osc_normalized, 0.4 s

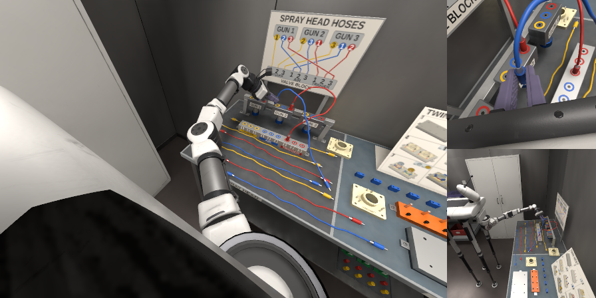R 946 188 208, 50 -68 -53, -81 -59 0, 13. Base. Camera 236 42 595, 56 36 -75, 53 -85 0

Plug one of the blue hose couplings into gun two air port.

[0.226, -0.227, -0.051, -0.038, -0.003, 0.033, 1.00, 0.000, 0.000, 0.000]
